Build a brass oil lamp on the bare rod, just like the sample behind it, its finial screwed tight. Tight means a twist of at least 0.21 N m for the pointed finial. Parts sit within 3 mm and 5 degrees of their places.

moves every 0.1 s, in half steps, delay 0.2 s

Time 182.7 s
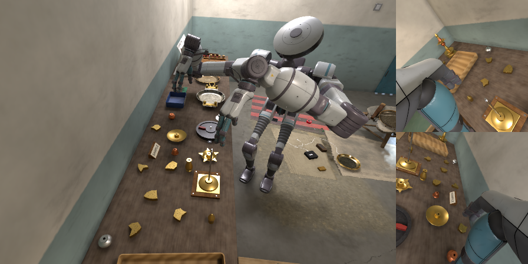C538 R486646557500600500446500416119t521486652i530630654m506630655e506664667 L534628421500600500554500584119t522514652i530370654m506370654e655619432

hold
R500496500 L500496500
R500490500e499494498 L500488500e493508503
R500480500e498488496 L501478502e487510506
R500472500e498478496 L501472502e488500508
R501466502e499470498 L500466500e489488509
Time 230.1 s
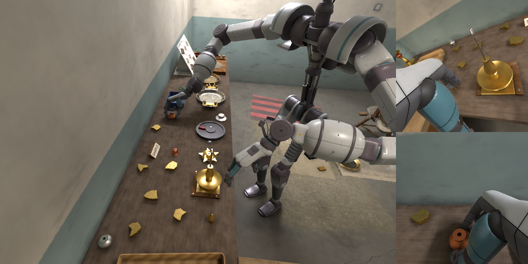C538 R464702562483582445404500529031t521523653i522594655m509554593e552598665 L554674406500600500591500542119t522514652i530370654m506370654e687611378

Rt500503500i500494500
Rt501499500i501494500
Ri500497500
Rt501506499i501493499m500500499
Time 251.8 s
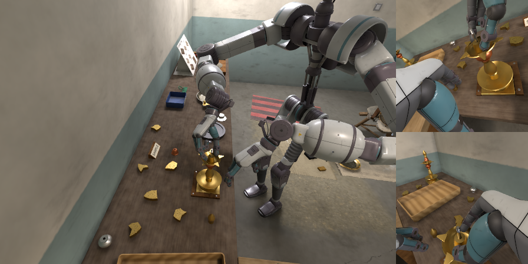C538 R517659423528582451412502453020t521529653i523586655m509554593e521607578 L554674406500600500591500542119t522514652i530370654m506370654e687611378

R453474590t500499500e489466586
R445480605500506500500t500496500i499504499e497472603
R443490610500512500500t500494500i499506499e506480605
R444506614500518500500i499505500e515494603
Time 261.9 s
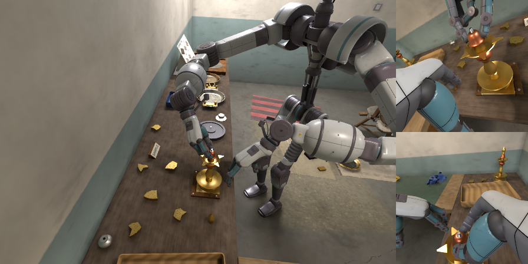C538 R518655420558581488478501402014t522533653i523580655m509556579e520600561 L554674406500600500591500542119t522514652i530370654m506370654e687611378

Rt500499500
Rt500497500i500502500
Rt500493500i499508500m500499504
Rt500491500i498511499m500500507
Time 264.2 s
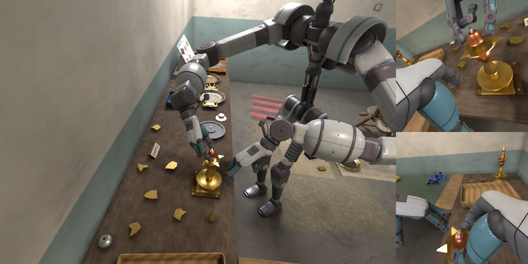C538 R518655420558581488478501402029t521524653i522592655m509554593e520600561 L554674406500600500591500542119t522514652i533371654m509370654e687611378

R443470529 L456488448505478491500t500491501i500511500m500510500
R437468551500502500500 L441488428510460484500t500490500i500510500m500510500
R466472579500504500500e484482580 L429488418515444480500t500490500i500510500m500510500
R512484602500506500500e485484617 L428492414519434478500t500489500i500510500m500510500
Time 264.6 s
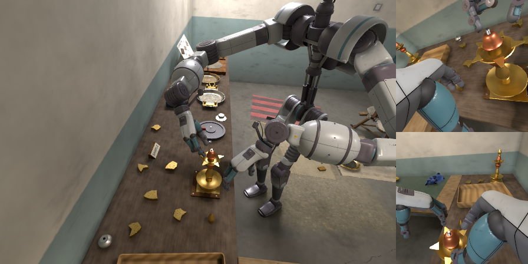C538 R508649426558581488477501403029t521524653i522592655m509554593e518597565 L546672395506600505583492556101t522504653i534384655m509381654e677615379

R551498606499506498500e491492629 L429502414521430479500t500489500i500510500m500511500
R574508598499508498500e500496623 L433518416523432483500t500489500i500510500m500511500
R587518588501508497500e506496614 L445550433518444487500t500489500i500511500m500511500
R589516583501506497500e511492605 L456568452514458491500t500489500i500511500m500511500
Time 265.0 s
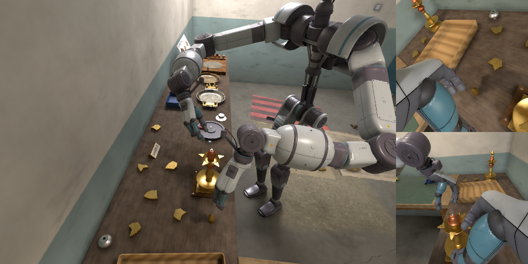C538 R516648448556581484472501404029t521524653i522592655m509554593e516594591 L531673378513595528544469584074t522490653i534397655m509394654e652620384

R587518579501506497500e514492593 L475566474505476497500t500490500i500505500m500511500
R580518573499504498500e517494580 L490548492t500491500i500505500m500505500
R563510555 L497522499t500498500m500505500
R543506535 Lt500498500i500503500
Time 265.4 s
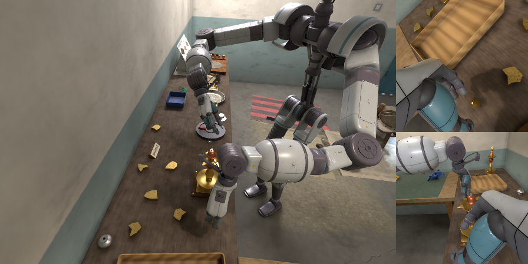C538 R533652464556581481467501406029t521524653i522592655m509554593e519592612 L524685372510592537525462589050t522477653i534407655m509407654e641624390

R520508515 Lm500501500
Lt500490499i500505499m500504499
Lt500498500i500501500m501501500
Lt500496500i500502500m500503500
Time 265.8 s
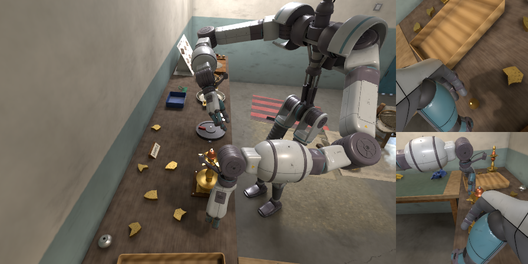C538 R539653469556581481467501406029t521524653i522592655m509554593e521593617 L524686372510593536525463589043t522474653i534411654m509410654e641624390

L500502500t499503500i500498500m500499500
L495516503i500498500m500499500
R500500500 L489536505
L486554504t500501500
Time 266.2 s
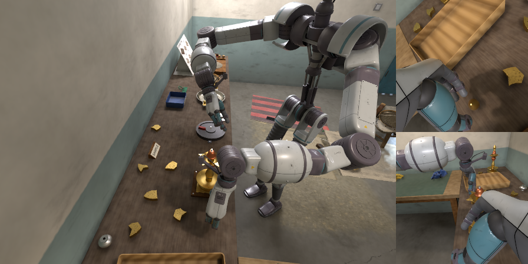C538 R539653469556581481468501405029t521524653i522592655m509554593e521593616 L524687372510593536525463589042t521473653i534411654m509411654e641624391

L488560503
L494550501500500500500
L496534502
L500516500
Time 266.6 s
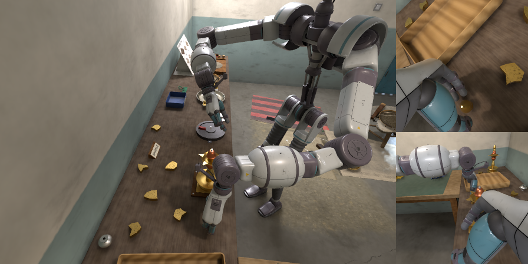C538 R539653469556581482468501405029t521524653i522592655m509554593e521593616 L522699373511593536525462589043t521474653i534410654m509411654e637628394

hold
hold
hold
Lt500499500i500501500m500501500
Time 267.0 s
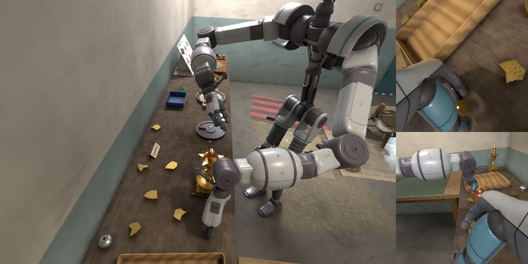C538 R539653469556581482468501405029t521524653i522592655m509554593e521593616 L522701373510593536525462589043t521474653i534410654m509411654e637629395

Lt500495500i500504500m500504500
hold
Li500504500m500504500
Lt500497500i500504500m500504500
Lt500497500i500504500m500504500
Lt500497500i500504500m500504500
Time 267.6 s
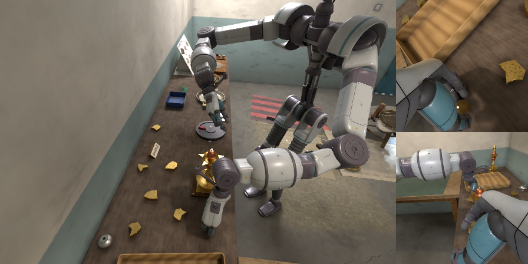C538 R539653469556581482468501405029t521524653i522592655m509554593e521593616 L522701373510593536525463589034t521469653i534415654m509415654e637629395

Lt500497500i500504500m500504500
Lt500501500i500504500m500504500
Li500504500m500504500
Li500505500m500505500
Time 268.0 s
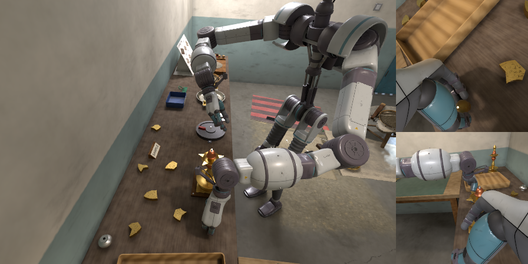C538 R539653469556581482468501405029t521524653i522592655m509554593e521593616 L522701373510593536526462589026t521467653i534420654m509420654e637629395

Li500505500m500499500
Li500505500
Lt500495499i500501499m500502499
Lt501490499i499502499m500506499
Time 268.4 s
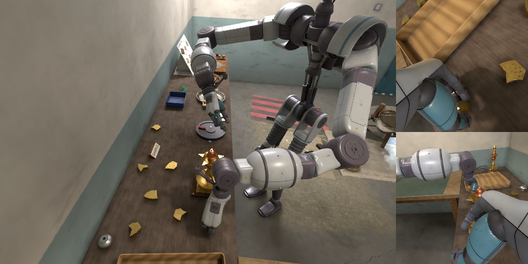C538 R539653469556581482468501405029t521524653i522592655m509554593e521593616 L522701372510593536525462589025t521469653i534425655m509422654e637629395

Lt501491499i499501499m500505499
Li499503499
Lt500492498
Lt500490498i499505499m500504499
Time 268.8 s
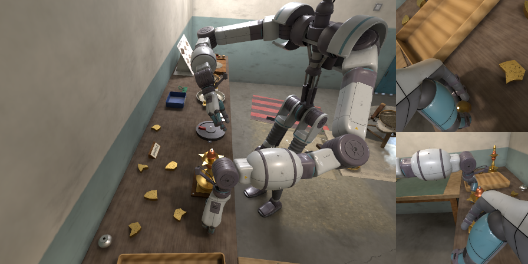C538 R539653469556581482468501405029t521524653i522592655m509554593e521593616 L522701373510593536526463589023t522467653i533424655m509424654e637629395

Lm500504498
hold
L500498500m499505498
L500484500t501489497e500490491
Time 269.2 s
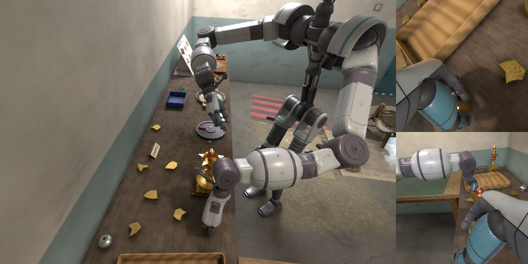C538 R539653469556581482468501405029t521524653i522592655m509554593e521593616 L522701373510593536525463589022t521467653i533425655m509424654e637629395

L498462501500498500500i500505498e502484486
L498430501500492500500t501489497e503478483
L501406506500484500500t501488497i499507497m500507497e501474484
L503388512500470500500e498472486
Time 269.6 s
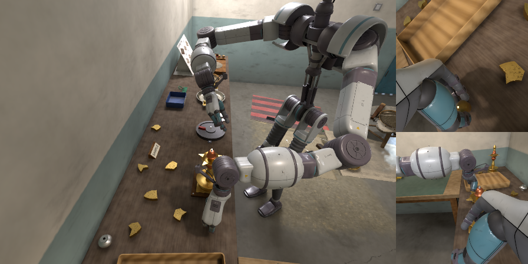C538 R539653469556581482467501405029t521524653i522592655m509554593e521593616 L522696373510593536524463590021t522466653i534424655m508424655e638626392

L504382518502458499500t500487497i498508498m500508497e489476490
L504380529501448497500e478480495
L502382539501444497500e470484503
L501386550502440499500e467468495
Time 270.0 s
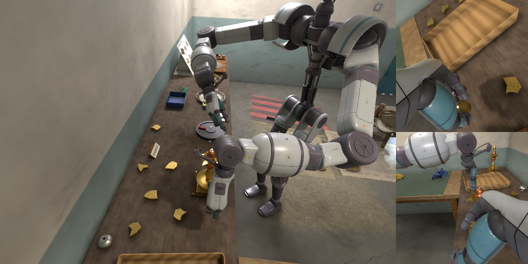C538 R539653469556581482468501405029t521524653i522592655m509554593e521593616 L522672376499593537501463593021t522465653i534425654m509424654e637621390

L502392563501440497500e466444485
L502404572503444497500e470416472
L500414577503448497500e473392464
L503434589503452497500e471392471
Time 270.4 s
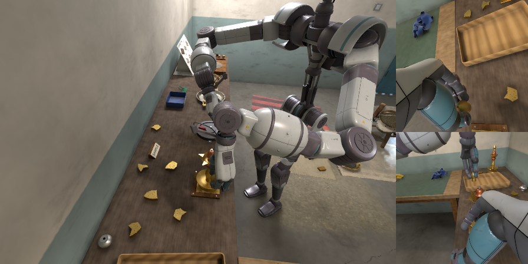C538 R539653469556581482468501405029t521524653i522592655m509554593e521593616 L522648387483593533461463584021t521466653i533425655m509424655e631611387

L504454604501456497500e466412485
L501478603502468499500e467436495
L500506590504482498500e470458503
L499520564e480474505
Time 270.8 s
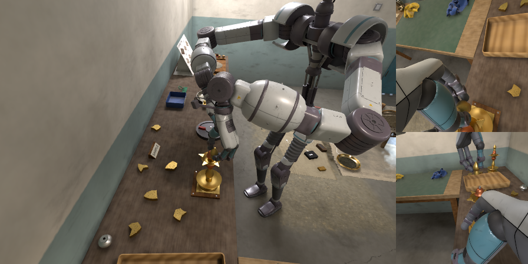C538 R539653469556581482468501405029t521524653i522592655m509554593e521593616 L522636407473593525435463566021t521466653i533425655m509424655e625592383

L499518536e486482504
L500512515e494490501
L501504506502500499500
L501500502
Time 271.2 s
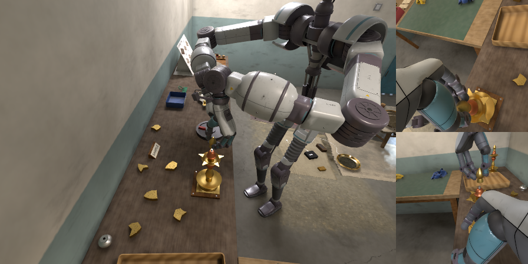C538 R539653469556581482468501405029t521524653i522592655m509554593e521593616 L522640419472593525431463563021t521466653i533425655m509424655e622588383

hold
hold
L500502500
L502506499498500496500e496488500
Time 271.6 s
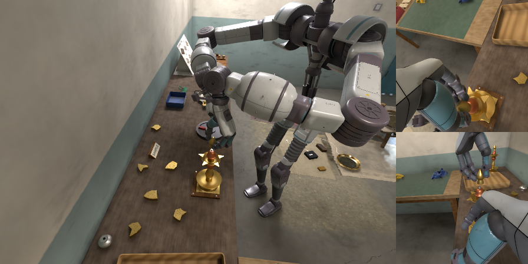C538 R539653469556581482468501405029t521524653i522592655m509554593e521593616 L522640419472593525431463562021t521466653i533425655m509424655e622588383

L502508499497500495500e493480499
L499508498498500496500e491480500
L500510500e496484500
L500508500499500498500e497484499
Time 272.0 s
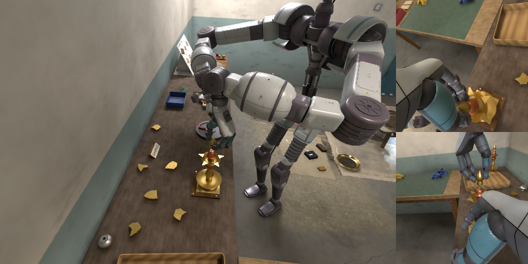C538 R539653469556581482468501405029t521524653i522592655m509554593e521593616 L522641419475594524430465563021t521466653i533425655m509424655e621585383

L500506500e497484499
L500510500e499486498
L500510500e501490497
L500506500
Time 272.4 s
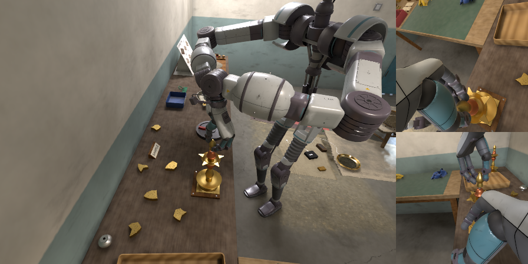C538 R539653469556581482468501405029t521524653i522592655m509554593e521593616 L522644419476594524430466563021t521466653i533425655m509424655e620582383

L500498500
hold
L500500500
hold
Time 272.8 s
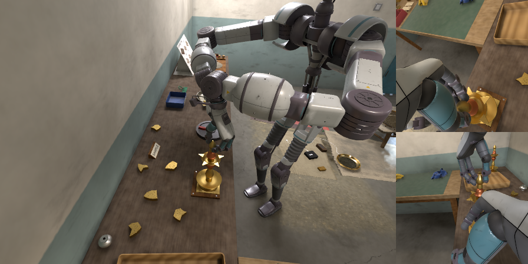C538 R539653469556581482468501405029t521524653i522592655m509554593e521593616 L522644419476594524430466563021t521466653i533425655m509424654e620581383

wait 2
L497500497504546505500
L491500495505594506500
L489500496504612505500e533480480
L488500499502612504500e529478482
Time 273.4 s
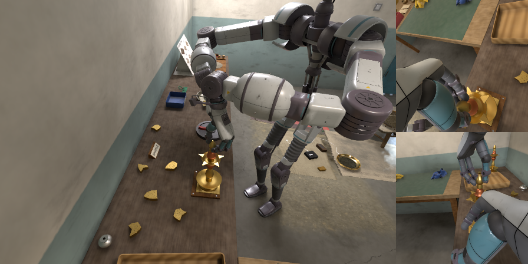C538 R539653469556581482468501405029t521524653i522592655m509554593e521593616 L522644419481593530447464577021t521466653i533425655m509425654e624580381

L487500501502610504500e528482485
L488498503501608502500e525488488
L490498507501606502500e520492491
L491500509501606502500e518494492
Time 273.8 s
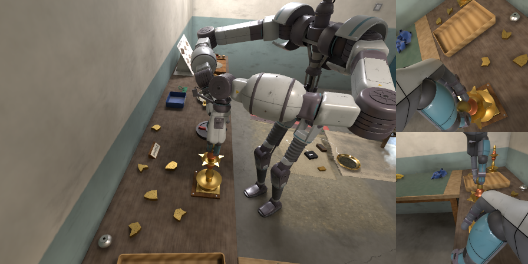C538 R539653469556581482468501405029t521524653i522592655m509554593e521593616 L521645419510593536521463590021t521466653i533426654m509425654e628576378

L493498510503606503500i499506498m500508497e515496493
L496498511503604501500e508486494
L496500511501602502500e501486497
L499498512501600502500e498496501
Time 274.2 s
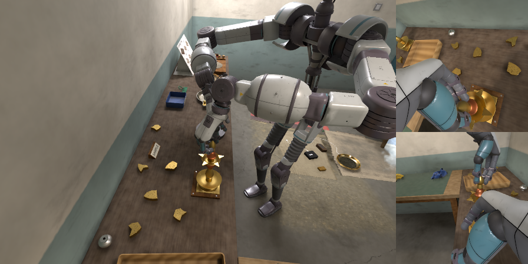C538 R539653469556581482468501405029t521524653i522592655m509554593e521593616 L520645419533593519580462547021t521466653i533425654m509425654e631574377

L501498511503598501500e495504503
L502498510502596499500e489506505
L504498509500596500500e484506508
L507498510500598500500e483506510
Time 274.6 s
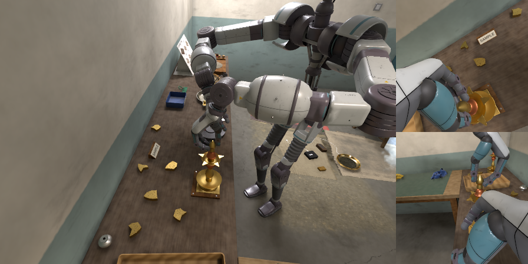C538 R539653469556581482467501405029t521524653i522592655m509554593e521593616 L520645420536593492591463480021t521467653i533426654m509425654e629574378

L508500507499600498500e479508512
L510500507499602498500e475506512
L511500504499604498500e475506512
L512498501499606498500e474504514
